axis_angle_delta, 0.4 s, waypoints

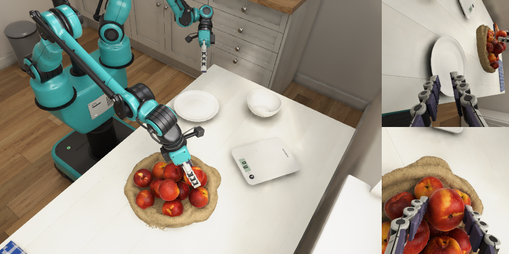R 758 -180 123, 31 18 -93, 78 -61 14, 58. L 455 320 107, 48 -67 -57, 23 -53 81, 20. Camera 1052 -632 945, -38 55 -74, 80 60 3

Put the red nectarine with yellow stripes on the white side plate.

right position: -4.5 7.5 5.1; rotation: -0.10 -0.02 1.00 5.7; gripper: 5.6
left position: 0.0 0.0 0.0
